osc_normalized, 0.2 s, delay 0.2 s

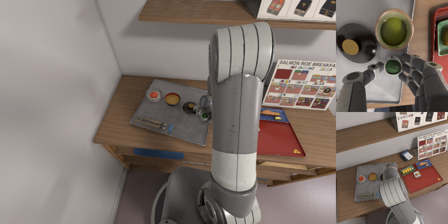R 530 35 41, 0 0 -100, -14 -99 0, 46, tips 0 -33 175, 30 31 177, 0 36 178, -30 31 177. Base. Camera 11 170 766, 56 11 -82, 19 -98 0

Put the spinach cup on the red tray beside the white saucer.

[0.001, 0.002, 0.032, 0.000, 0.000, 0.000, 0.60, 0.000, 0.000, 0.000, 0.000, 0.000, 0.000, 0.000, -0.006, 0.001, 0.000, 0.000, 0.000, 0.000, 0.000, 0.000]
